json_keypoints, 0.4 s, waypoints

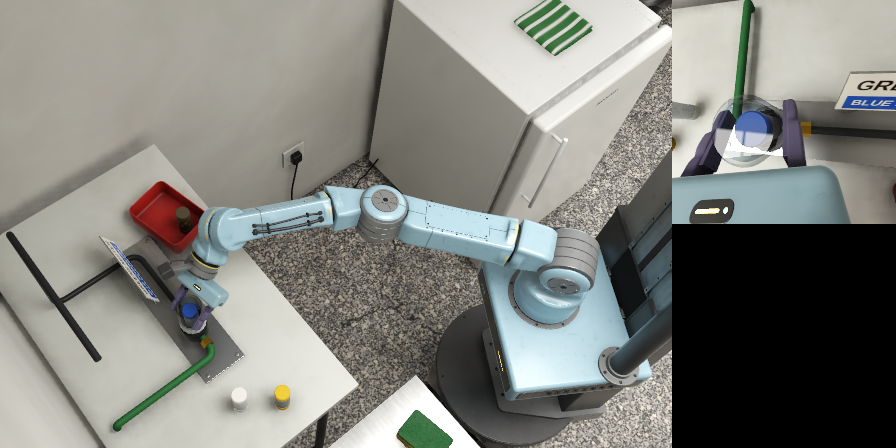R 876 0 114, 57 54 -62, 69 -72 0, 54. Base. Camera 707 643 1583, -10 -48 -87, -99 13 5
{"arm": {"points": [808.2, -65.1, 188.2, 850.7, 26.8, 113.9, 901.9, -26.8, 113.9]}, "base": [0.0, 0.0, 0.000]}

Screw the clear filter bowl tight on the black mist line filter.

{"arm": {"points": [792.3, -52.3, 189.0, 855.8, 23.9, 114.3, 889.3, -30.7, 114.5]}}
